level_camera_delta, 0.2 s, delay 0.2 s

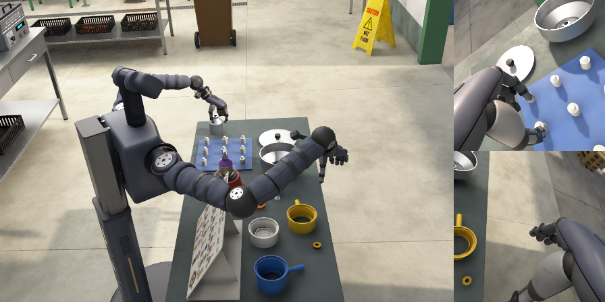R 272 971 1300, 0 100 0, 51 0 86, 96, tips 15 -12 123, 21 106 124, 4 106 125, -13 107 122, -28 104 102. L -124 1173 2032, -3 99 -11, -100 -2 6, 28, tips 15 -17 125, 15 -77 126, 6 -44 74, -10 -41 66, -22 -39 59. Base. Camera 1336, -4 55 83, 100 7 0

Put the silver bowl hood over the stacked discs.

R500500500t500500500i500500500r500500500 L483518595507482499499t500499500m500500500r500500500l500500499 B500500500
